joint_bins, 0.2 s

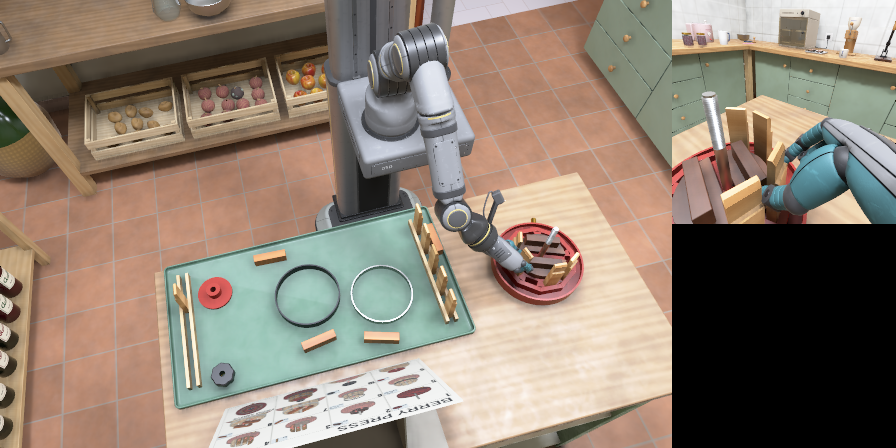R joints 4 34 7 112 95 35 -81, 517 160 96, -12 64 -76, 98 19 1, 15, tips 14 20 105, 13 57 105, 5 38 53. Torso joints 585. Base. Camera 941 -304 1128, -51 8 -85, 24 97 -5

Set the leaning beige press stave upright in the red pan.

128 128 128 128 128 128 128 46 128 128 128 128 128 128 128 128 128 128 128 128 128
